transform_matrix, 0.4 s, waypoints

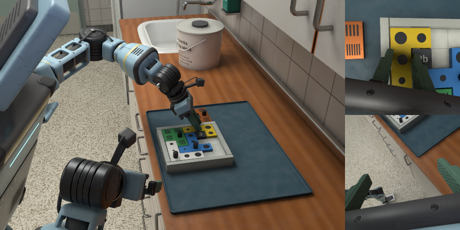R 416 -100 257, 13 77 -63, 98 -20 -4, 110. L 554 424 57, 50 2 -86, 3 -100 -1, 31. Base. Camera 548 -697 785, -6 85 -52, 100 7 -1
right matrix: 0.154 0.980 0.129 0.416 0.611 -0.197 0.767 -0.100 0.776 -0.039 -0.629 0.257; gripper: 0.110
left matrix: 0.863 0.031 0.504 0.554 0.023 -0.999 0.023 0.424 0.504 -0.008 -0.864 0.057; gripper: 0.031
base: 0.000 0.000 0.000

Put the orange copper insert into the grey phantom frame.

left matrix: 0.863 0.030 0.504 0.555 0.022 -1.000 0.021 0.429 0.505 -0.007 -0.863 0.080
